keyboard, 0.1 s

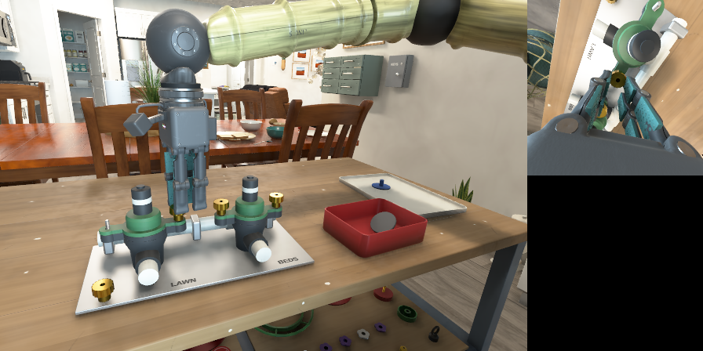R -120 188 450, 0 100 0, -53 0 85, 23. Camera 1105, 1 31 95, 100 -4 0

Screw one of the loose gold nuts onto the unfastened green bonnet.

> s1 e4 x6
